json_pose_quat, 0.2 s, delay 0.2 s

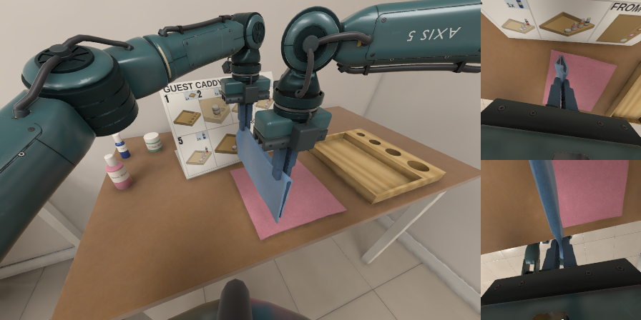R 367 -87 181, 0 1 -100, 30 -95 -1, 9. L 556 -24 186, 0 0 -100, 30 -95 0, 5. Base. Camera 116 -2 404, 79 -2 -61, -2 -100 0
{"right": {"position": [0.367, -0.087, 0.181], "rotation": [0.006, -0.988, -0.151, 0.001], "gripper": 0.009}, "left": {"position": [0.556, -0.024, 0.186], "rotation": [0.001, 0.988, 0.152, 0.000], "gripper": 0.005}, "base": [0.000, 0.000, 0.000]}

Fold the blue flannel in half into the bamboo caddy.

{"right": {"position": [0.367, -0.088, 0.181], "gripper": 0.005}, "left": {"rotation": [0.000, 0.988, 0.152, 0.000], "gripper": 0.000}, "base": [0.017, -0.044, 0.001]}
